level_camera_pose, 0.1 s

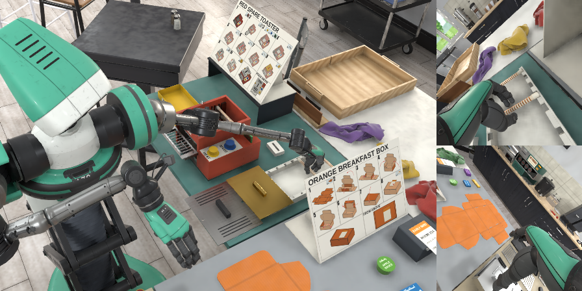R -59 951 668, 0 100 0, 82 0 -57, 96, tips 15 -12 123, 21 106 124, 4 106 125, -13 107 122, -28 104 102. L 417 1284 1264, 0 100 0, -82 -1 -58, 20, tips 15 -30 124, 23 -64 125, 7 -64 126, -10 -41 64, -22 -40 58. Base. Camera 1320, 3 68 73, 100 -4 0
R485738417500600500582500443096t500500500i500500500m500500500r500500500l500500500 L604821566500600500418499442020t500500500i500500500m500500500r500500500l500500500 B500500500

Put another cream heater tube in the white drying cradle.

L604820566i500499500r500500501
